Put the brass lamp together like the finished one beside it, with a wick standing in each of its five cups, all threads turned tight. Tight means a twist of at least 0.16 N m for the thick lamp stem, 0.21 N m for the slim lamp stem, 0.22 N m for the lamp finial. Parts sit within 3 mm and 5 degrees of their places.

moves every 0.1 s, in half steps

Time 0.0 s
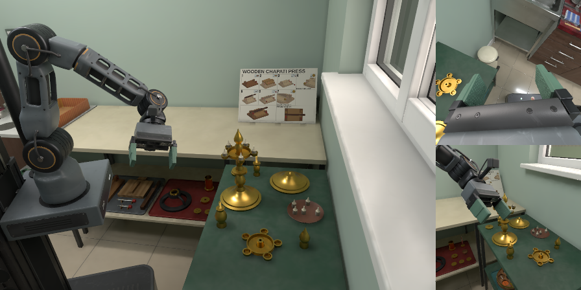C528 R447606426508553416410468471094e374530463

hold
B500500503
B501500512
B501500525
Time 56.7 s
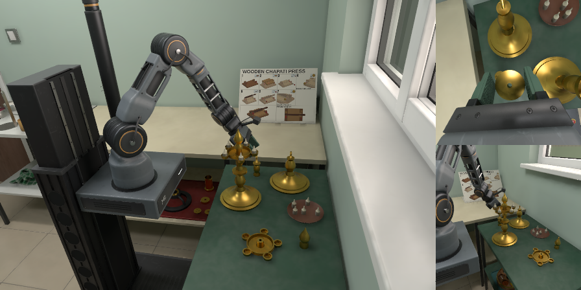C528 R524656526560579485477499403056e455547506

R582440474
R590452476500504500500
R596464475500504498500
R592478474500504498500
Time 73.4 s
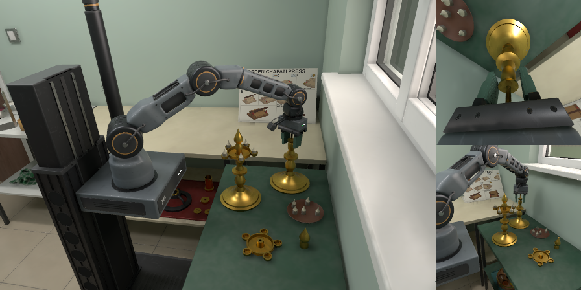C528 R558646516499600500426500568041e480569495

R500500498500384500500
R500500498500380500500
R500500500500382500500
R498500500498382500500
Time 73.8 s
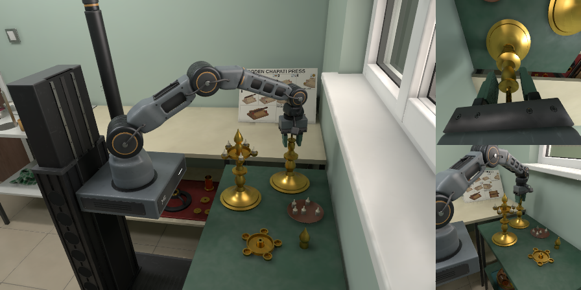C528 R558646516499600500401499485041e481569495

R498500500500382498500
R500500500500380500500
R502500500500388500500
R500500500500426500500
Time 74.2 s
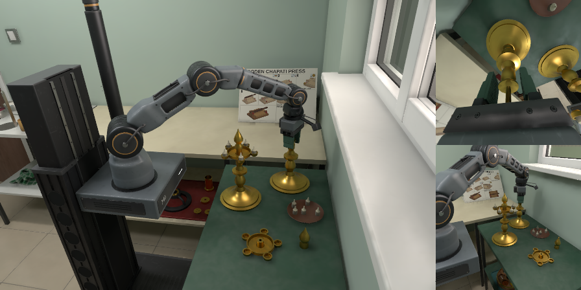C528 R558646516499600500445500416041e480569495

R498498500500464500483
R500498500
hold
R500500500500500500500
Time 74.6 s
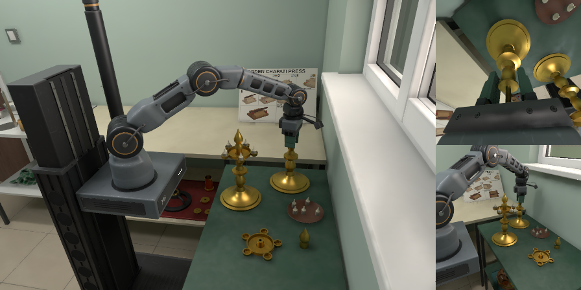C528 R558646516499600500453499412032e480569495

hold
hold
R500500500500508500500
R500500500500550500500
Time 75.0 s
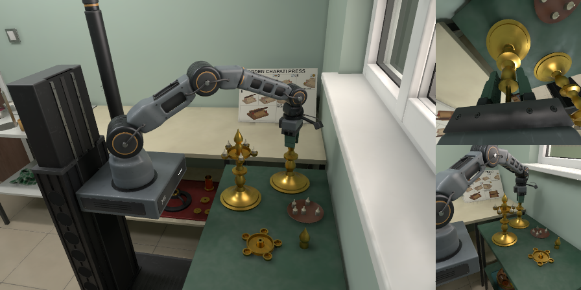C528 R558646516499600500447499415031e480569495

R500500500500594500490
R500500500500614500500
R500500500500620500500
R500500500500620500500
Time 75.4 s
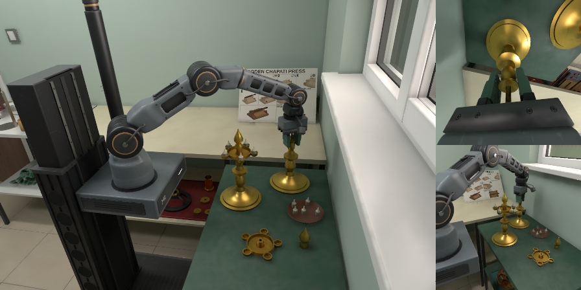C528 R558646516499600500401499485031e480569495

R500500500500618500500
R500500500500618500500
R500500500500618500500
R500500500500620500500
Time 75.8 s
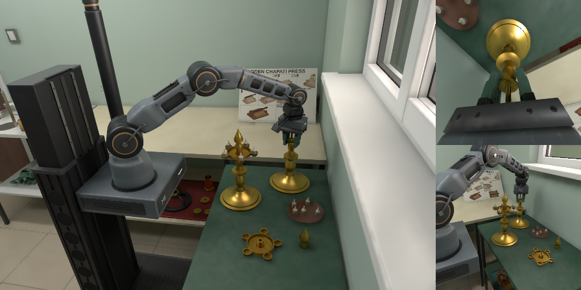C528 R558646516499600500426500567031e480569495

R500500500500620500500
R500500500500618500500
R500500500500618500500
R500500500500618500500
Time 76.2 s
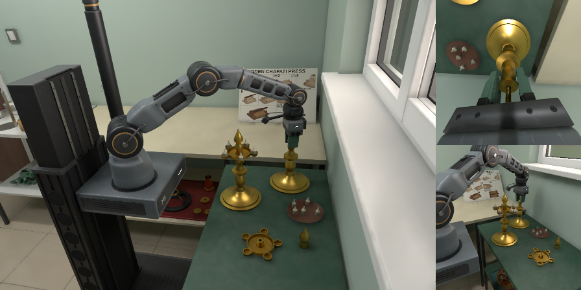C528 R558646516499600500496500600031e480569495

R500500500500618500500
R500500498500618500500
R500500498500618500500
R500500500500618500500
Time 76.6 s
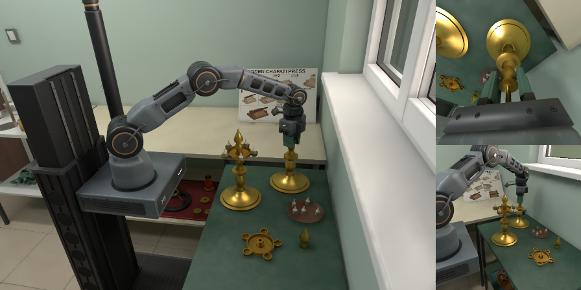C528 R558646516499600500582501557031e480569495

R500500500500620500500
R500500500500618500500
R500500500500618500500
R500500500500620500500
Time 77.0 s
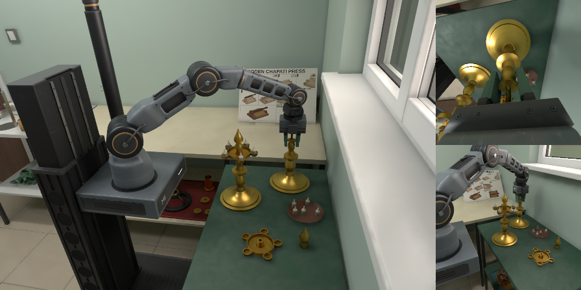C528 R558646516499600500596500471031e480569495

R500500500500612500500
R500500500500576500500
R500500500500536500500
R500500500500512500500
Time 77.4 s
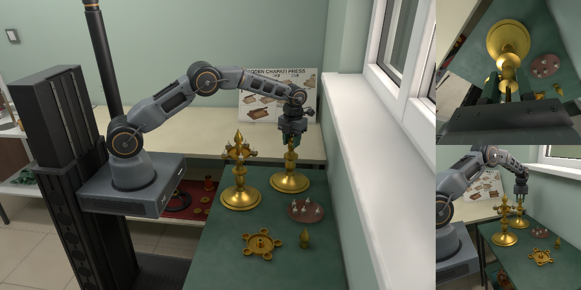C528 R558646516499600500572500431031e480569495

hold
hold
R500500498500500500510
hold
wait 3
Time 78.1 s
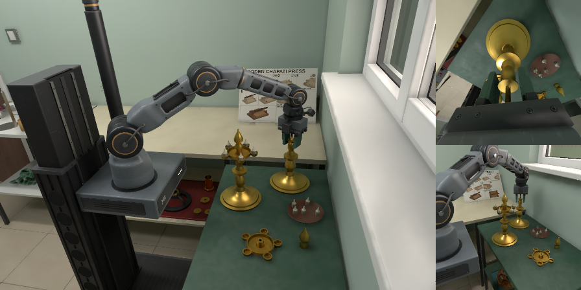C528 R558646516499600500571500430041e481569495

hold
R498500502500474500500
R500500500500426500500
R500500500500392500500
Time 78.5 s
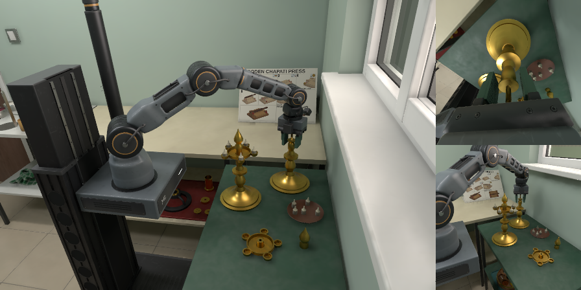C528 R558646516499600500582500442041e480569495

R500500500500384500500
R500500500500380500500
R500500500500380500500
R500500500500382500500
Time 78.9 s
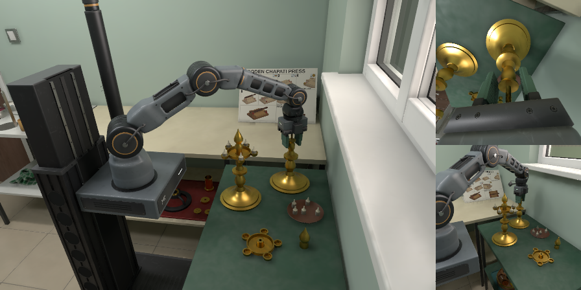C528 R558646516500600500593501537041e480569495

R500500500500382500500
R500498500500382500500
R500500500500382500500
R500500500500382500500
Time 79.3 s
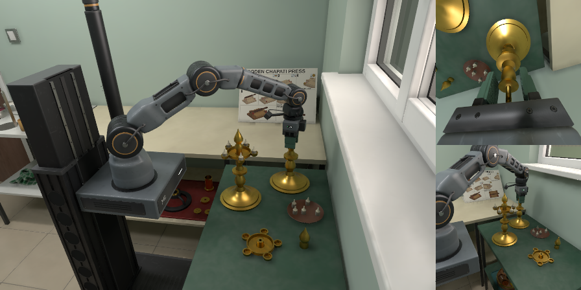C528 R558646516500600500529500596041e480569495

R500500500500382500500
R500500500500380500500
R500500500500382500500
R500500500500382500500
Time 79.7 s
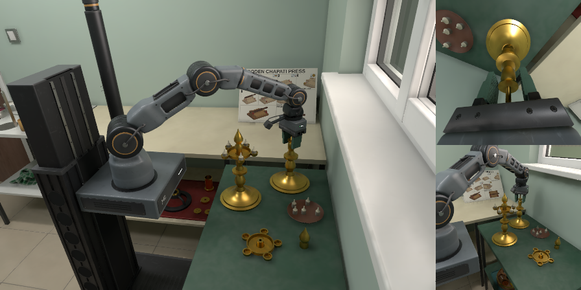C528 R558646516500600500443500583041e480569495

R500500498500382500500
R500500498500382500500
R500500500498380500500
R500500500498380500500
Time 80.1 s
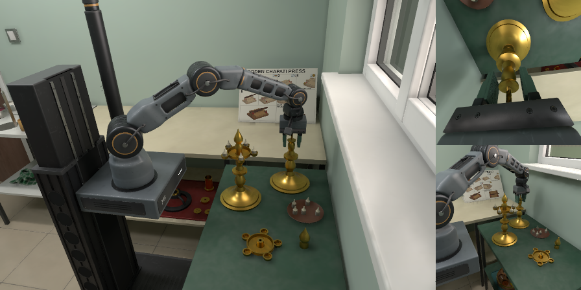C528 R558646516499600500400499507041e481569495

R500500500500382500500
R500500500500382500500
R498500500500382500500
R498498500500404500500
